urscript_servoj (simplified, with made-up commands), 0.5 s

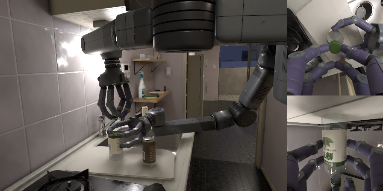R joints 15 15 -25 76 -76 46 0, 696 69 93, 40 91 -13, -92 40 0, 50, tips 22 -34 175, 22 35 175, -22 34 175, -22 -34 175. L joints 90 28 -89 67 -89 96 -73, 678 82 194, -8 3 -100, -38 -92 0, 21, tips 22 19 175, 22 -21 175, -22 -7 171, -22 6 171. Torso joints 588. Camera 352 718 376, 32 -93 -15, -95 -32 -3
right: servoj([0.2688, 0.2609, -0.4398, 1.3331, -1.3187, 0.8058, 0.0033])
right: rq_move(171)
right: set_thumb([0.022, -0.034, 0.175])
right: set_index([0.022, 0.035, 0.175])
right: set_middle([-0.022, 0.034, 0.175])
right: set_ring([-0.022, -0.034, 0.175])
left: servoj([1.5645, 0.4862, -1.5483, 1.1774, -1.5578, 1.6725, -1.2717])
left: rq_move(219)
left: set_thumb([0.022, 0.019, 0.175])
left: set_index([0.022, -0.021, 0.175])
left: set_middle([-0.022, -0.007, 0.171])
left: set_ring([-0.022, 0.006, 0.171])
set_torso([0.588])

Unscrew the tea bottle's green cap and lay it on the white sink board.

right: servoj([0.2680, 0.2600, -0.4392, 1.3309, -1.3178, 0.8062, 0.0018])
right: rq_move(196)
right: set_thumb([0.022, -0.026, 0.173])
right: set_index([0.021, 0.022, 0.172])
right: set_middle([-0.023, 0.022, 0.173])
right: set_ring([-0.023, -0.021, 0.172])
left: servoj([1.5532, 0.4875, -1.5322, 1.1802, -1.5420, 1.6593, -0.8607])
left: rq_move(244)
left: set_thumb([0.022, -0.007, 0.163])
left: set_index([0.022, 0.016, 0.157])
left: set_middle([-0.022, 0.015, 0.159])
left: set_ring([-0.022, -0.016, 0.158])
